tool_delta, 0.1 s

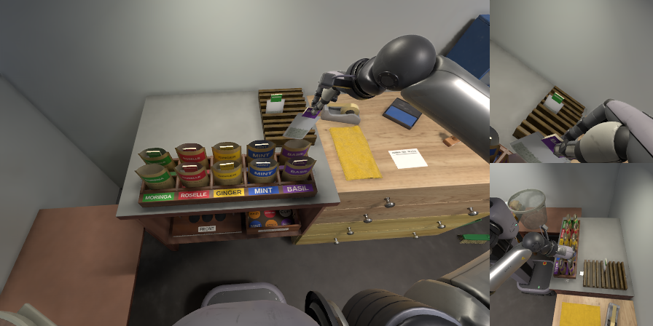R 155 351 373, -27 96 -2, 1 2 100, 0, tips 12 34 106, 14 45 106, 5 38 54, -8 36 48. Base. Head -4 57. Camera 594, 0 84 54, 100 0 0

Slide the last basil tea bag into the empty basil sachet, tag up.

R499498504501499498500t501512496i502487495m500500500r500499501 B500500500
